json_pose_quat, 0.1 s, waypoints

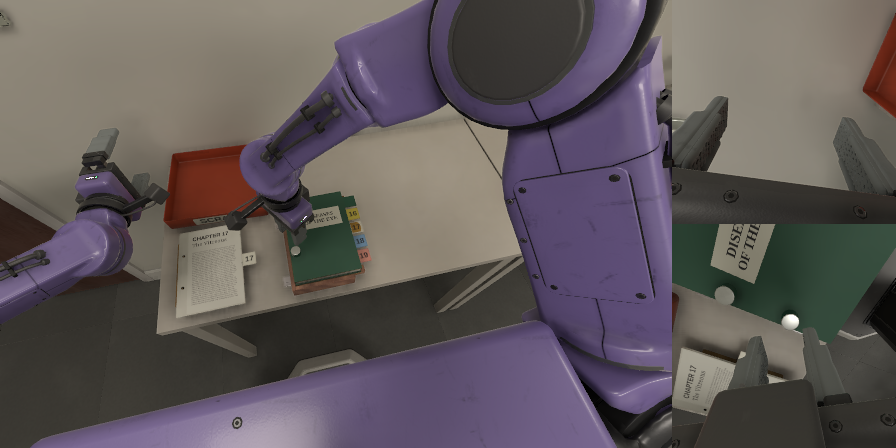R 415 13 149, 0 0 -100, -82 -57 0, 34. L 573 292 261, 99 0 -15, -15 0 -99, 94. Base. Head -12 60. Camera 115 -14 684, 48 -10 -87, -21 -98 0
{"right": {"position": [0.415, 0.013, 0.149], "rotation": [0.001, -0.886, 0.464, -0.001], "gripper": 0.034}, "left": {"position": [0.573, 0.292, 0.261], "rotation": [0.462, -0.535, 0.536, -0.462], "gripper": 0.094}, "base": [0.000, 0.000, 0.000], "head": [-0.213, 1.052]}

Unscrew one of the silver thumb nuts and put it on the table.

{"right": {"position": [0.412, 0.014, 0.135], "rotation": [0.002, -0.886, 0.463, -0.001]}, "left": {"position": [0.574, 0.292, 0.261], "rotation": [0.456, -0.533, 0.541, -0.463]}, "head": [-0.213, 1.049]}
